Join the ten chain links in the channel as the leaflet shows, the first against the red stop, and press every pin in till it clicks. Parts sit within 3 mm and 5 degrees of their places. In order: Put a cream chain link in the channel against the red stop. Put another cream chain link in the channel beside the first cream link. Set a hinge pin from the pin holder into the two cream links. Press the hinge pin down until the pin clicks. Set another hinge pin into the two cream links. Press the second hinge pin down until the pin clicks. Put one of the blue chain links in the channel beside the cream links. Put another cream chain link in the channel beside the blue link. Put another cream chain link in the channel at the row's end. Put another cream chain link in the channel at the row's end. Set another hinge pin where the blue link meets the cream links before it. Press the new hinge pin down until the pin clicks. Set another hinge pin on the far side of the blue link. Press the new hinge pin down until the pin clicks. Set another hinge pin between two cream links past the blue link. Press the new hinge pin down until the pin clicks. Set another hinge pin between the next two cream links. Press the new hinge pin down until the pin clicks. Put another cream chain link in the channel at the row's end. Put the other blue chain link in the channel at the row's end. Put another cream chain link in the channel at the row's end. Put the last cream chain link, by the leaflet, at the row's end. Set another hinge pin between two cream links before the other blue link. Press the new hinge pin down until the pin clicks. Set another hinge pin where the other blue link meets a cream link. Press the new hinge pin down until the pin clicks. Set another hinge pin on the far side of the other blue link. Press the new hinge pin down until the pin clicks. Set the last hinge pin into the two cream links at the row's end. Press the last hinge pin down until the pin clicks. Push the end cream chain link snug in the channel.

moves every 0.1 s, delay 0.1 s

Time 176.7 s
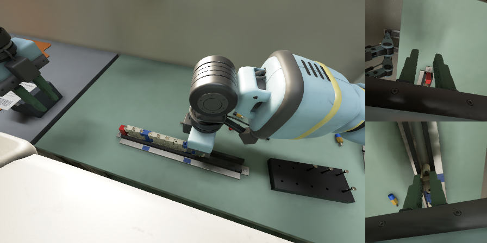C554 R513597295500600500472500404013e588548277 L420573313500600500530500595026e361538269 E517554

R498503501
hold
R498503501500500500513
hold
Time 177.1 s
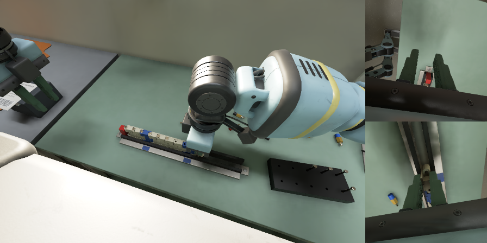C554 R513598295501600500472500404015e588548277 L420573313500600500531500595026e360538269 E517554

hold
hold
R501497499
R506485498
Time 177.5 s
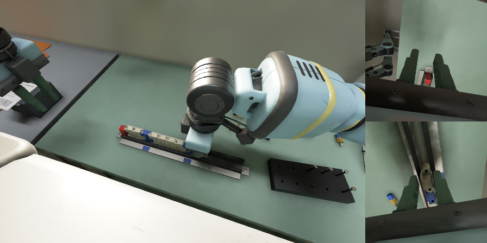C554 R513598295501600500472500404026e587548277 L420573313500600500531500595026e361538268 E517554

R514474495500502500510
R529478489500504500500
R543489484500505500500
R550495482500506500500
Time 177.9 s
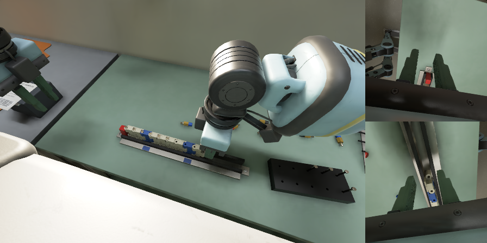C554 R522590292500600500468500405036e594544275 L420573313500600500530500595026e361538268 E517554

R551497481500507500500e548498468
R550498481500507500500e546497464
R550498481499506500500e543498460
R550498481499506500500
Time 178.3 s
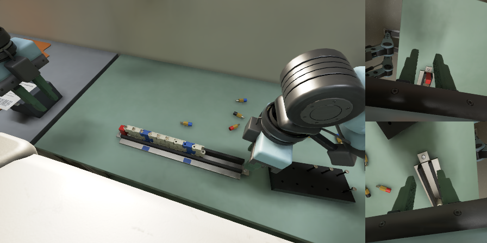C554 R544588284500600501459501409036e614543261 L420573313500600500530500595026e361538268 E517554

R550498481500506500500
R550499481500507499500
R549499481499507499500
R550499481499506500500
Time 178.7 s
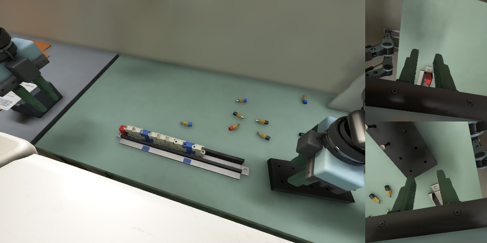C554 R566588275500600501450501413036e631544241 L420573313500600500531500595026e360538268 E517554

R550499481500506500500
R550499481500507499500
R550499480500507499500
R550499481500506500500
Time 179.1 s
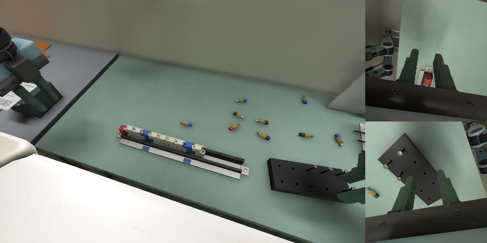C554 R588587267500600500442500419036e640543215 L420573313500600500530500595026e360538268 E517554

R550499481500506500500
R550500481499507499500
R549500481500507499500
R549500480500506499500
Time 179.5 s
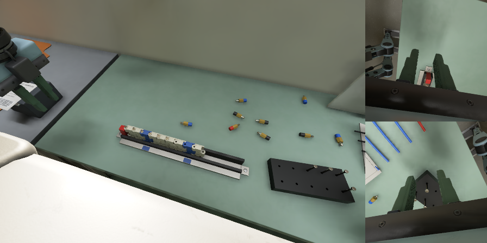C554 R609587259500600500434500425036e641541191 L420573313500600500530500595026e361538268 E517554

R550500480500506499500
R550500481500507500500e493497470
R550500481500507500500e493500476
R550500480500507499500
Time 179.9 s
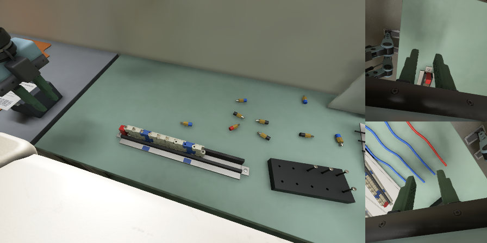C554 R631587250499600500427500432036e638538175 L420573313500600500530500595026e361538268 E517554

R549501480500507499500
R549502480500507500500
R549501480500506500500
R549501480500506499500
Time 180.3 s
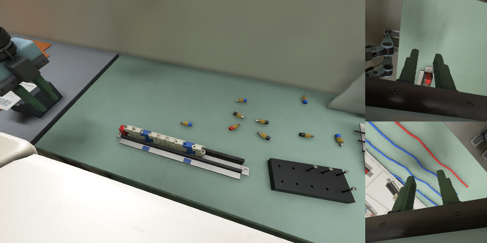C554 R653587241499600500420500439036e635538167 L420573313500600500530500595026e361538268 E517554

R549502480500507499500
R549502481500507499500
R550502481500507499500e504503508
R550502481500507499500e505505511
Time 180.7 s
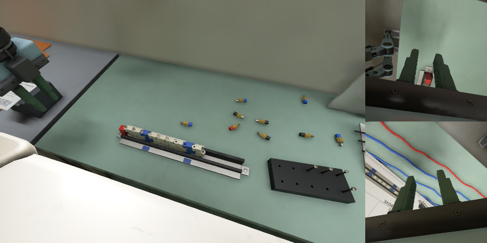C554 R674588233500600500415500448036e635537166 L420573313500600500530500595026e361538268 E517554

R550503481500506500500
R549503481499506500500
R548503482499506499500
R543503485500506499500
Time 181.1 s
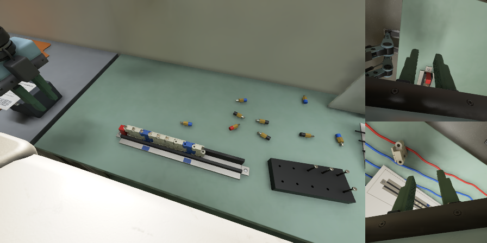C554 R696589224499600500410499456036e637538173 L420573313500600501530500595026e361538268 E517554

R535503488500505499500
R520502493
R507500499
hold
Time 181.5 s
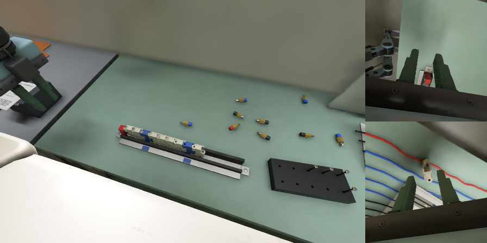C554 R708590219499600500408500461036e640540183 L420573312500600500530500595026e360538268 E517554

hold
hold
hold
R498517501500503500500
R497530501500506500500
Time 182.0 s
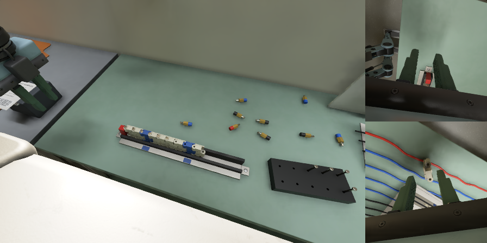C554 R708590220500600500408500461036e640540184 L420573313500600500530500595026e361538268 E517554

R498524500500505500500
R500510501
R500502501
hold
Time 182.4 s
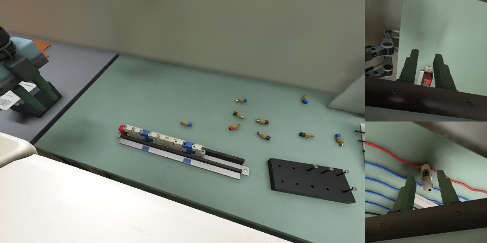C554 R708599220500600500406500467036e640541183 L420573312500600500531500595026e360538268 E517554

R500500500500500500464
hold
R500500500
hold
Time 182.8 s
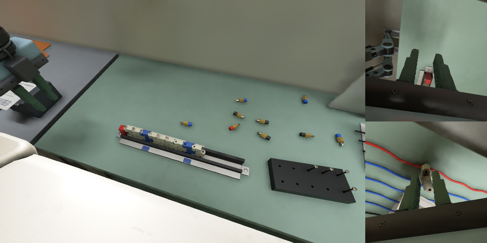C554 R708599220500600500406500467014e640541183 L420573313500600500530500595026e361538268 E517554

R500497500
R500481500
R500464500
R499458499
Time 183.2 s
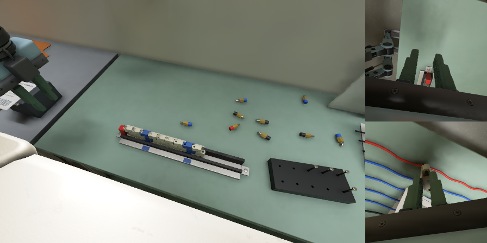C554 R708596220500600500406500467013e640541183 L420573312500600500530500595026e360538268 E517554

R499462500
R500477500
hold
hold
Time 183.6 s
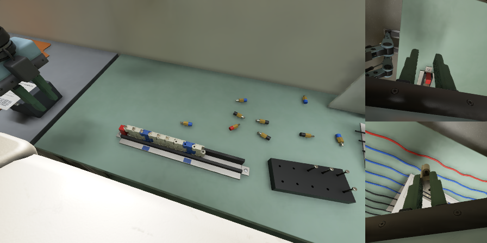C554 R708580220500600500406500467013e640539184 L420573313500600500530500595026e361538268 E517554

hold
hold
hold
R483498508500498500500
R464497515500497500500
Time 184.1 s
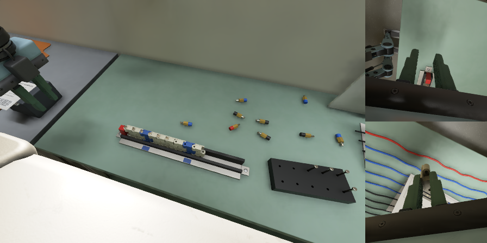C554 R708580220500600500406500467013e640539184 L420573313500600500531500595026e361538268 E517554

R453496517500496500500
R450495519500496501500e493500474
R449496520500496501500
R449497521501496501500
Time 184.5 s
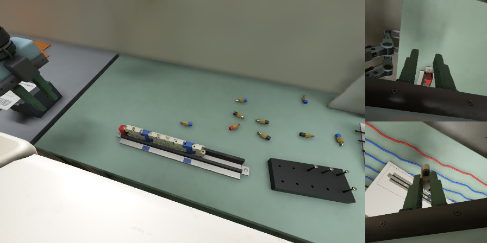C554 R690579227501600499408501462013e637538172 L420573313500600500530500595026e361538268 E517554

R448498520500496502500
R448497520500496502500
R449498520500496501500
R449498520500496501500
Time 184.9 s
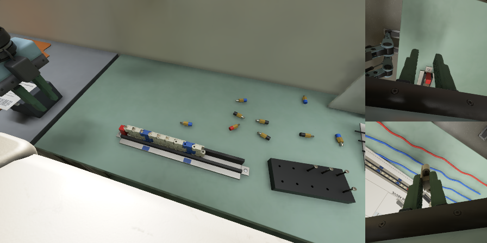C554 R667578236501600500410500456013e635538167 L420573313500600500530500595026e361538268 E517554

R448498520500496501500
R448499521500496501500
R449499521500496501500
R449499520500496501500
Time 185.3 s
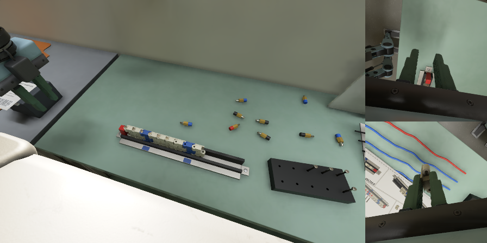C554 R645577244501600500413500451013e636537169 L420573313500600500530500595026e361538268 E517554

R449500521500496500500
R448500521500496500500
R449500520500496501500
R449500520500496501500e508503538
